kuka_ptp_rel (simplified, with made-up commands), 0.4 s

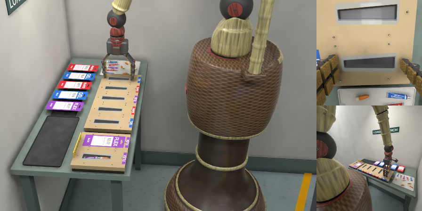R joints 14 21 45 93 1 21 -103, 508 -117 45, 0 1 -100, 100 -4 0, 111. Torso joints 237. Camera 339 1397 871, -1 -84 -54, -100 -1 3

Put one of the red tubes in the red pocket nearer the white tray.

PTP_REL {A1 2.24, A2 -1.41, A3 -1.57, A4 0.13, A5 -0.01, A6 2.89, A7 5.94}
GRIP(71.1)
